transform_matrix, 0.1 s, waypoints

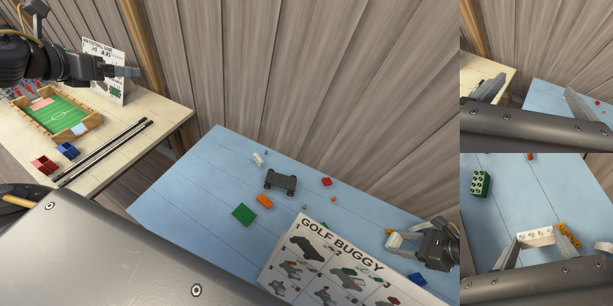R 486 -416 54, 21 46 -86, 91 -41 0, 63. L 424 473 492, 88 -3 -48, -3 -100 2, 110. Base. Camera 119 29 716, 58 26 -77, 40 -92 0
right matrix: 0.350 0.913 0.208 0.486 0.788 -0.407 0.461 -0.416 0.506 0.002 -0.863 0.054; gripper: 0.063
left matrix: 0.479 -0.026 0.877 0.424 0.008 -0.999 -0.034 0.473 0.878 0.023 -0.479 0.492; gripper: 0.110
base: 0.000 0.000 0.000

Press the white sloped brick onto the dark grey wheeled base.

right matrix: 0.262 0.953 0.155 0.509 0.824 -0.304 0.479 -0.338 0.503 0.002 -0.864 0.079; gripper: 0.053
left matrix: 0.481 -0.026 0.877 0.426 0.009 -0.999 -0.034 0.474 0.877 0.024 -0.480 0.491
